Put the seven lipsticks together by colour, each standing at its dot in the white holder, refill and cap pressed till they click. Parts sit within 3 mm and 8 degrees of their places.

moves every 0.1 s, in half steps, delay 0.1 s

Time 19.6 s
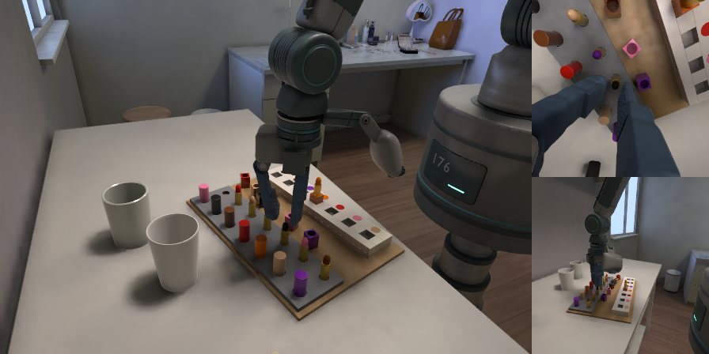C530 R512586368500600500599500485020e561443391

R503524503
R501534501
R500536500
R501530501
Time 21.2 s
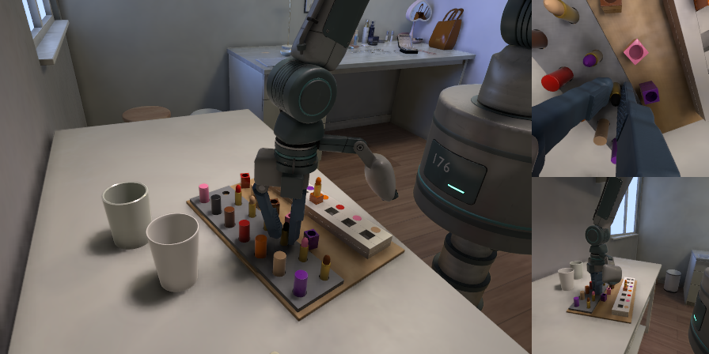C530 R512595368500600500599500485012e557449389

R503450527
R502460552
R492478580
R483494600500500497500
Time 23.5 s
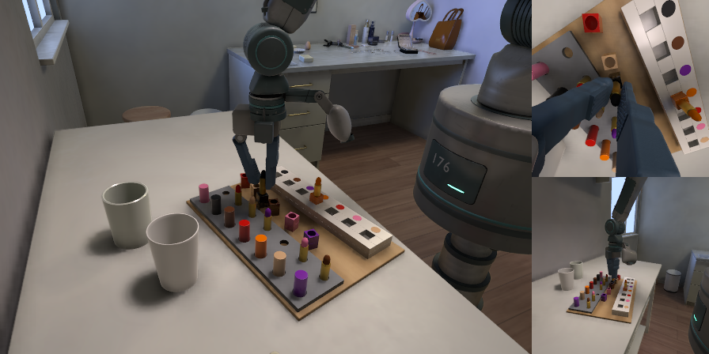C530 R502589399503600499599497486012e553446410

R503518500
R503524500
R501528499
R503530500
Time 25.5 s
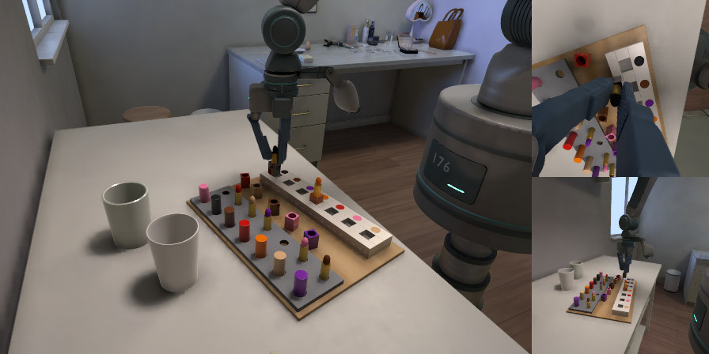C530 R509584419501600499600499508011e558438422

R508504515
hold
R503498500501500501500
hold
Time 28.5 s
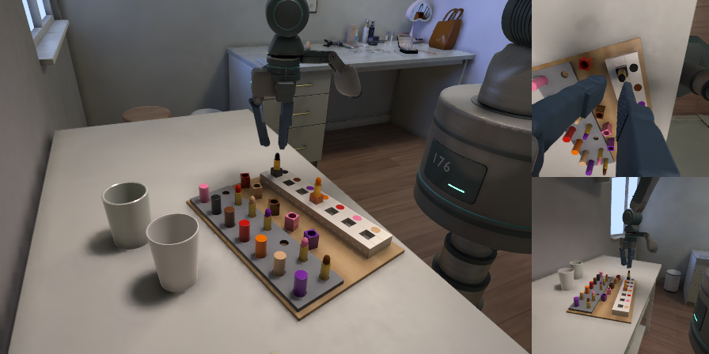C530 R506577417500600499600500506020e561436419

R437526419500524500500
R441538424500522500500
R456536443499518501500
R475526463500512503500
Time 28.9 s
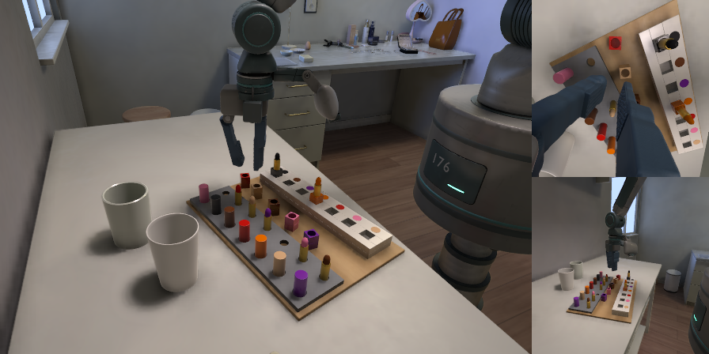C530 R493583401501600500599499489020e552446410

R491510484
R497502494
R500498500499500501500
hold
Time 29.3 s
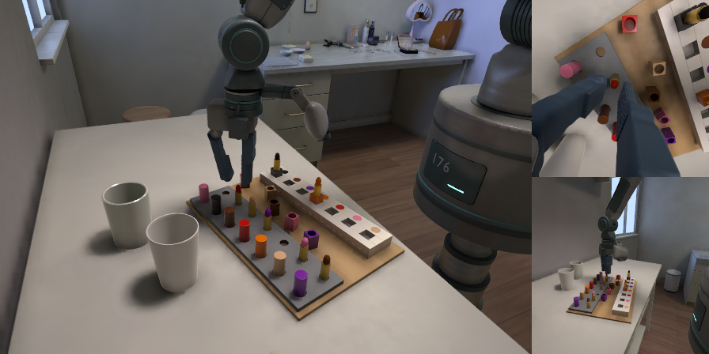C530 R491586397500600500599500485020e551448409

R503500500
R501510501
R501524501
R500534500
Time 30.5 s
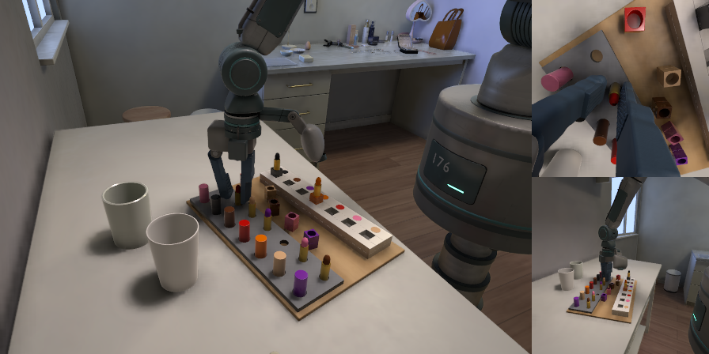C530 R490596398500600500599500485020e546455408

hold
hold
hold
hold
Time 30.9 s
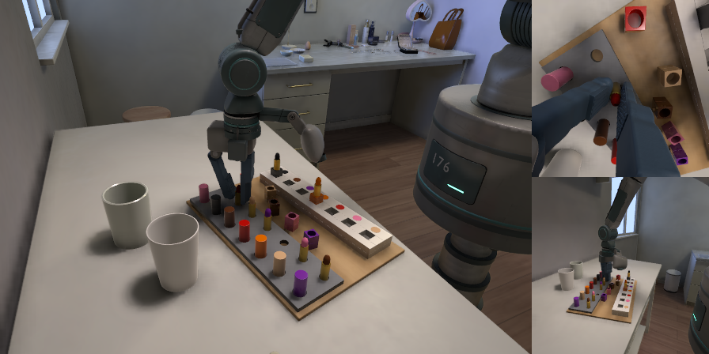C530 R490596397500600500599500485012e546455408

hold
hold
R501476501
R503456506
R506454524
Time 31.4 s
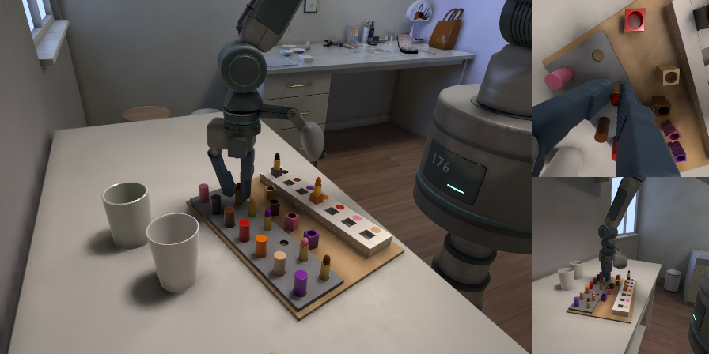C530 R490592398500600500599500485012e548452409

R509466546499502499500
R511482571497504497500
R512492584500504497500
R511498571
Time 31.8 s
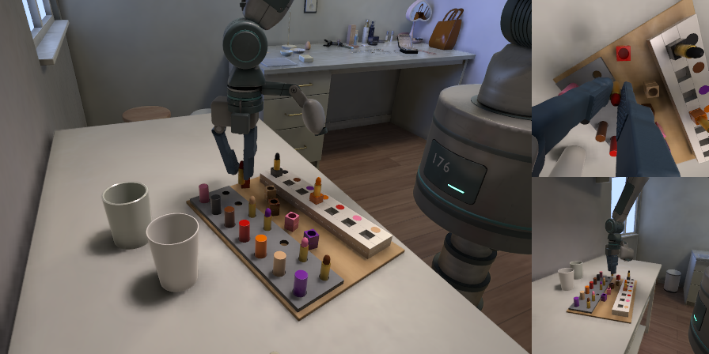C530 R492588411501600498599499483012e550448417

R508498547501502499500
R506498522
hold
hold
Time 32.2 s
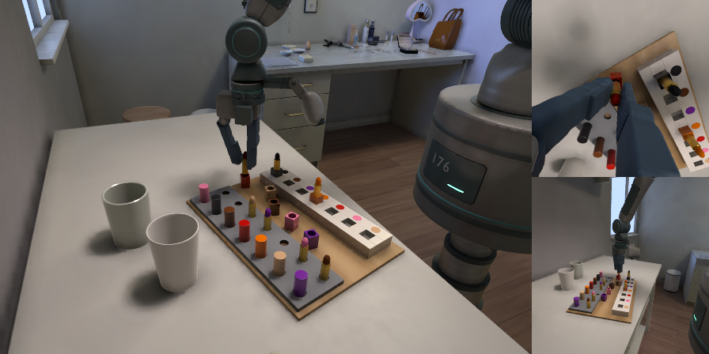C530 R493588418502600499598498483012e550448421

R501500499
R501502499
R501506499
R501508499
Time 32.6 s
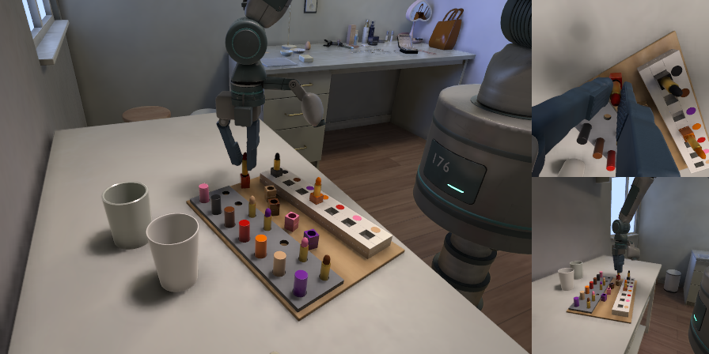C530 R493589418502600499598498483012e549449421

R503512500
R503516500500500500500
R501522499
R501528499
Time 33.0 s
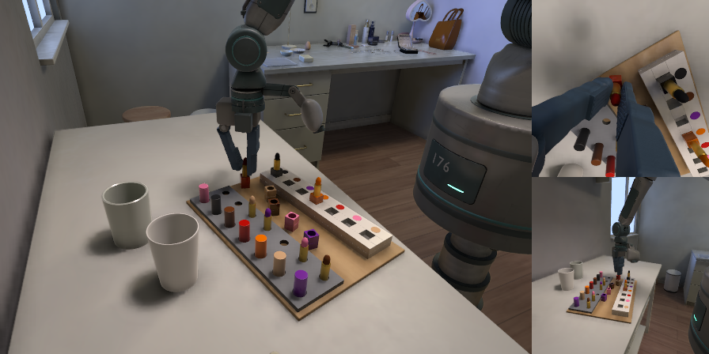C530 R493593418502600499598498483012e547451421

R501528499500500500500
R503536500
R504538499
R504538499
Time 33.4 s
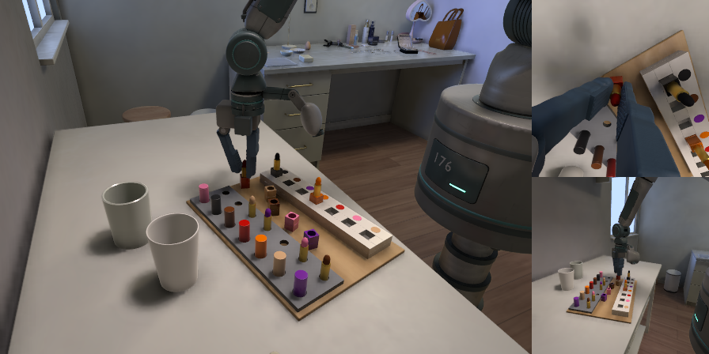C530 R492593418501600499598499482011e547452420

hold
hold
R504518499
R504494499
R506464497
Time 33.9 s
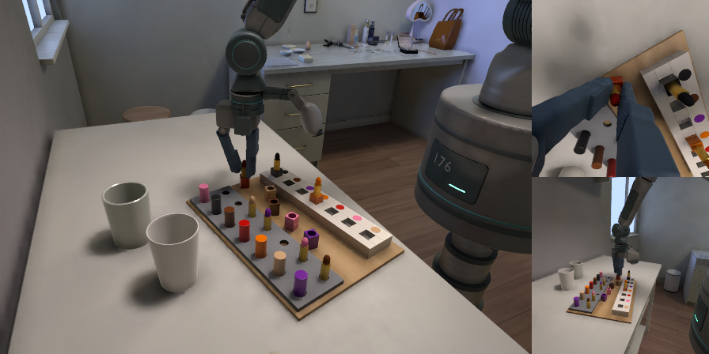C530 R492593418502600499598498482012e547452420

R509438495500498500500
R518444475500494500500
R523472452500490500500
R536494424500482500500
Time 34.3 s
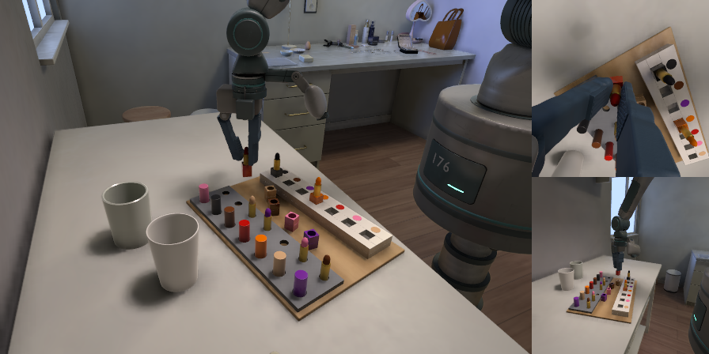C530 R495584413502600499599498487012e553445418

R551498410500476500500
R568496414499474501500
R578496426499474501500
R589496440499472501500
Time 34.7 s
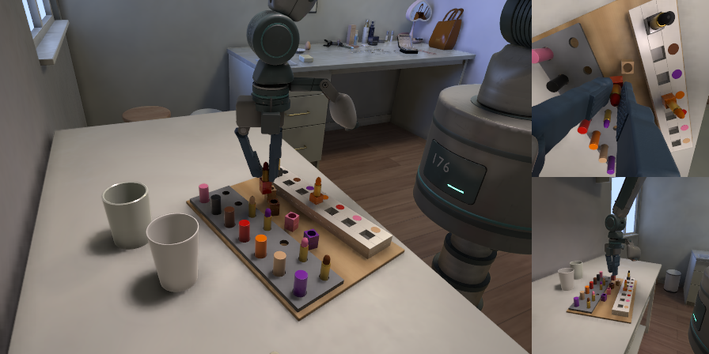C530 R508584395501600500600499505012e559440407

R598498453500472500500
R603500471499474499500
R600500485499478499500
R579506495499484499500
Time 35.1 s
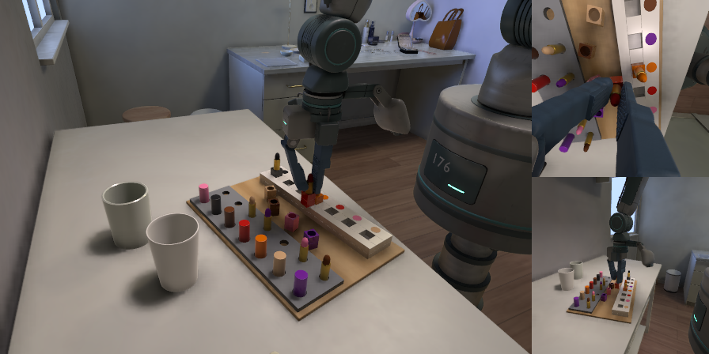C530 R529584388501600500597500524012e567433402

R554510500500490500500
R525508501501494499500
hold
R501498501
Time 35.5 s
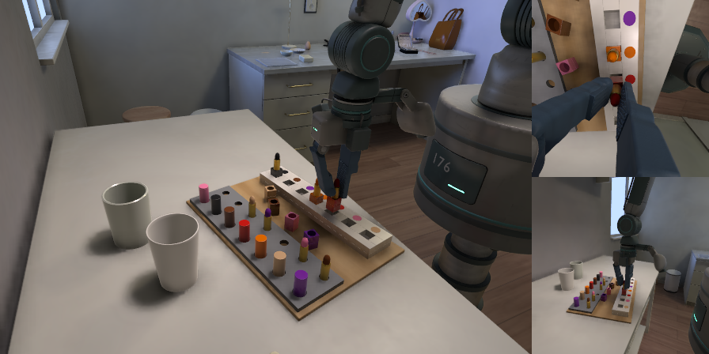C530 R536586388501600500596499529012e568433400

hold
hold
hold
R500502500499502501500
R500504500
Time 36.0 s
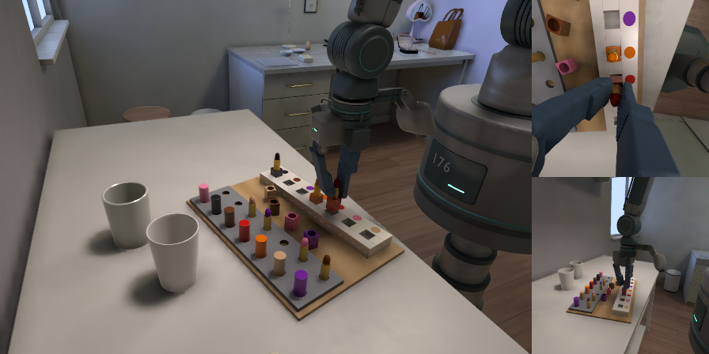C530 R536586388501600500596499529012e568433400

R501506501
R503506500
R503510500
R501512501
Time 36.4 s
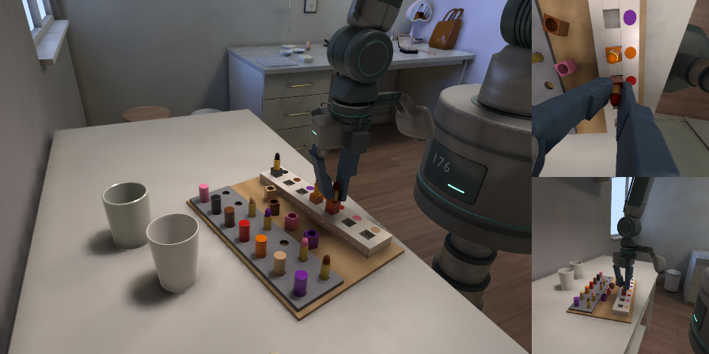C530 R536588388501600500596500528012e567434400

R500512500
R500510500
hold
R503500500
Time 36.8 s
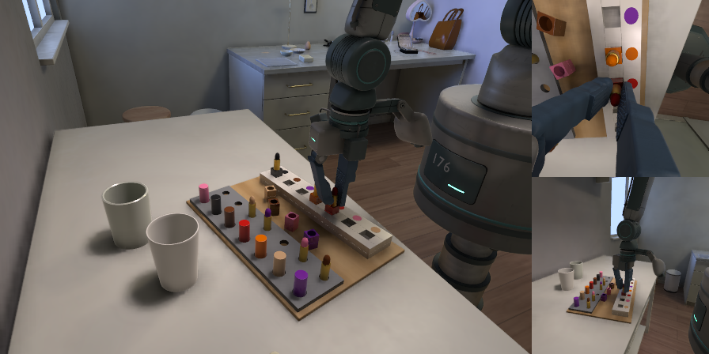C530 R535590388501600500596500528012e565436399

hold
hold
R503500500500500500510
R503500500500500500508
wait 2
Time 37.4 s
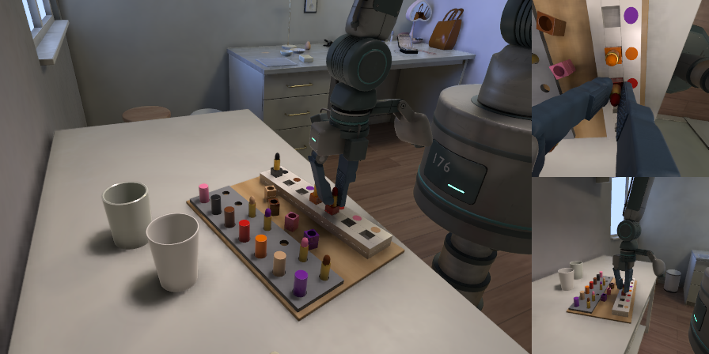C530 R536590388501600500596500528022e565436399

R501498501
hold
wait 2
R503476500
R504454502
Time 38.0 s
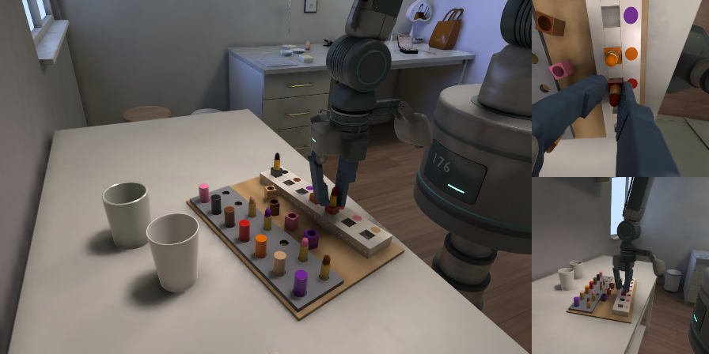C530 R536590388501600500596499528020e566435399

R504442502
R503446500
R496464490500504500500
R490486477500510500500
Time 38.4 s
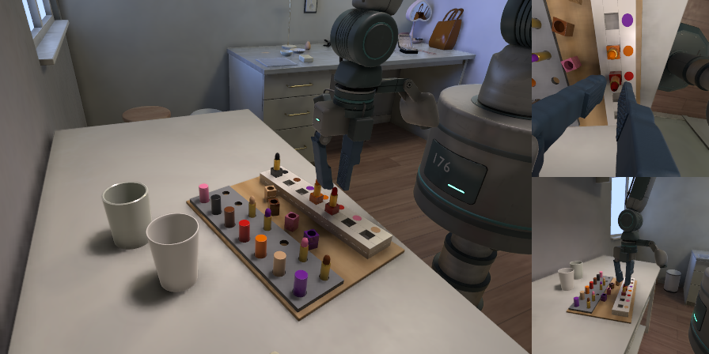C530 R536579388500600500596500528020e573428402

R475498455500518500500
R466500436500526500500
R460500423500532500500
R458504419499534501500
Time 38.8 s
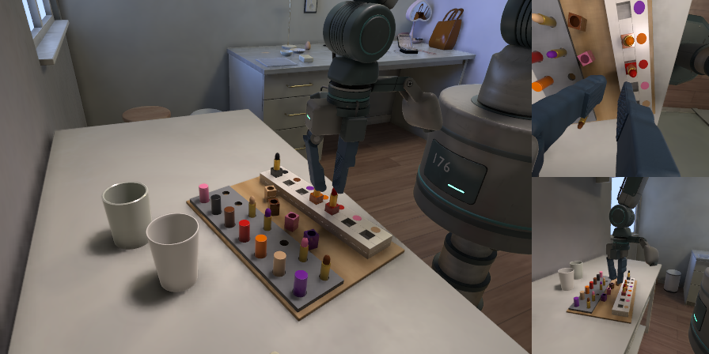C530 R530579377500600500599499513020e571432395

R458518422499532501500
R462530429499530501500
R473530449499522501500
R483522470499514501500
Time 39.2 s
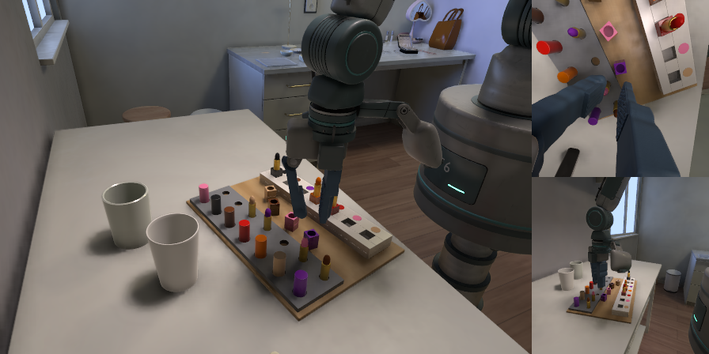C530 R521584361500600501599500489020e566440386

R494510487
hold
hold
hold
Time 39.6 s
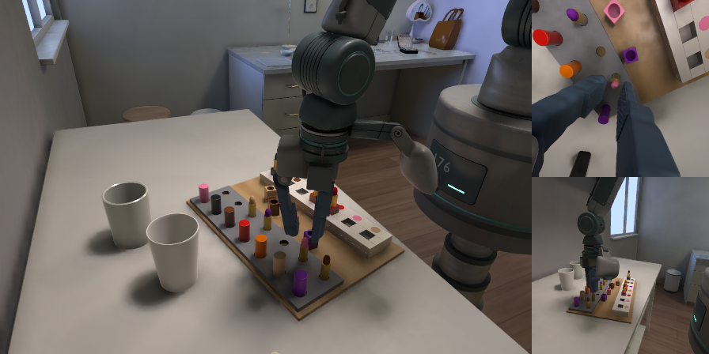C530 R520586358500600500599500485020e566442385

hold
hold
R500498503
R501498504
R501498504
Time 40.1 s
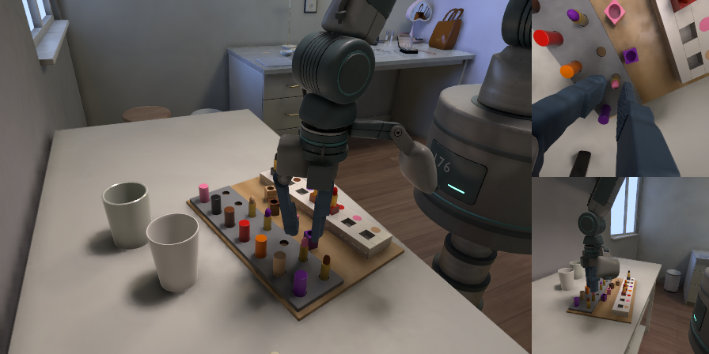C530 R520586358500600500599500485020e565442385

hold
hold
hold
R501510501
R501524501
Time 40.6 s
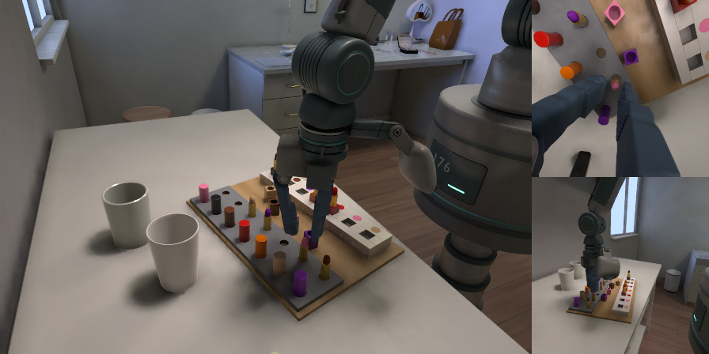C530 R520587358500600500599500485020e565443385

R501536501
R500538500
R501530501
R501520501
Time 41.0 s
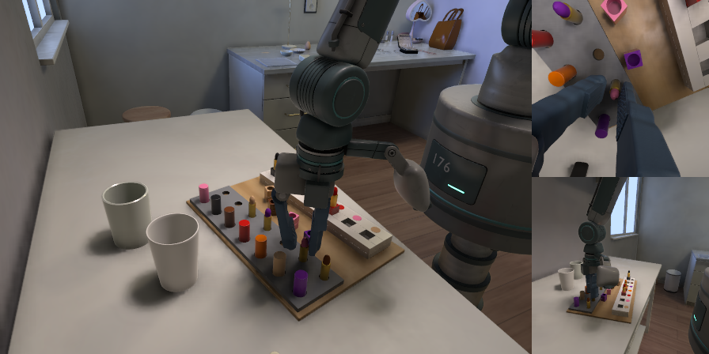C530 R519595358500600500599500485020e561448383

R500510503
hold
hold
R501496501500500500480
hold
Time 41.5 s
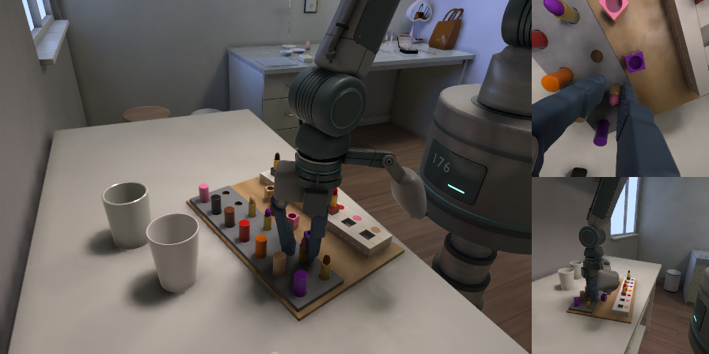C530 R519596358500600500599500485020e560449382

hold
hold
hold
hold
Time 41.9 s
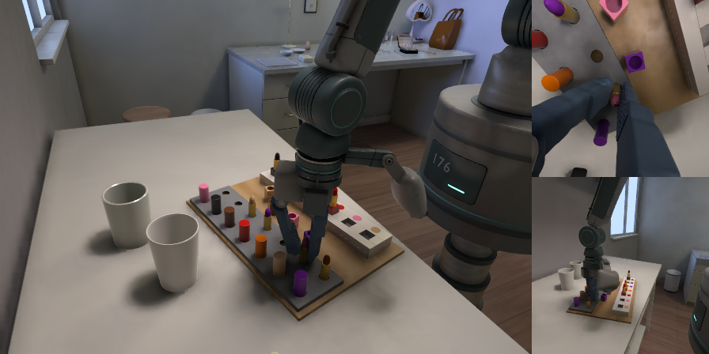C530 R519596358500600500599500485012e560449382

R501476501
R501458504500498500500
R500454521499492499500
R497466541499484499500
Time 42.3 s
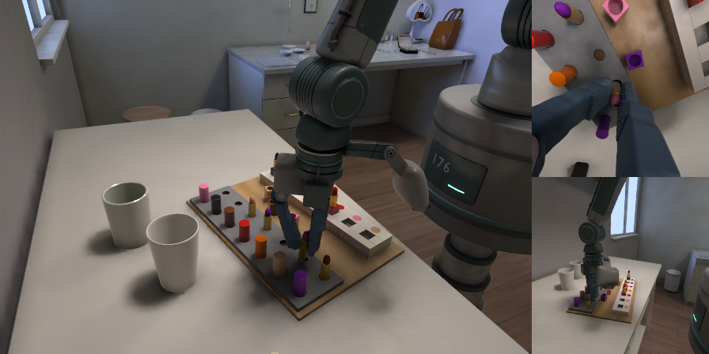C530 R519591359500600500599500487012e563445385

R493480558499476499500
R491492570501470499500
R492498575501468499500
R493498572501470499500
